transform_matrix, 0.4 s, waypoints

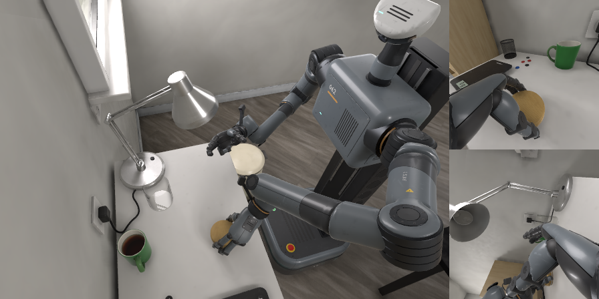R 475 -65 153, 14 85 51, 98 -3 -20, 96, tips 17 -13 122, 29 106 123, 6 107 124, -13 41 66. L 552 183 34, 39 -29 -88, -60 -80 0, 78, tips 17 0 124, 28 -94 125, 6 -94 125, -13 -42 57. Camera 656 491 856, -19 -60 -78, -96 27 2
right matrix: 0.156 0.978 0.137 0.475 -0.527 -0.035 0.849 -0.065 0.836 -0.204 0.510 0.153; gripper: 0.096; thumb: 0.017 -0.013 0.122; index: 0.029 0.106 0.123; middle: 0.006 0.107 0.124; ring: -0.013 0.041 0.066
left matrix: 0.705 -0.596 0.386 0.552 -0.522 -0.803 -0.287 0.183 0.481 0.001 -0.877 0.034; gripper: 0.078; thumb: 0.017 0.000 0.124; index: 0.028 -0.094 0.125; middle: 0.006 -0.094 0.125; ring: -0.013 -0.042 0.057

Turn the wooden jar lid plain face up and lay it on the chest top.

right matrix: 0.156 0.978 0.137 0.475 -0.527 -0.035 0.849 -0.065 0.836 -0.204 0.510 0.154; index: 0.029 0.106 0.124
left matrix: 0.705 -0.596 0.386 0.552 -0.522 -0.803 -0.287 0.183 0.481 0.001 -0.877 0.025; gripper: 0.063; thumb: 0.018 -0.017 0.125; index: 0.027 -0.086 0.126; middle: 0.006 -0.086 0.125; ring: -0.013 -0.041 0.058
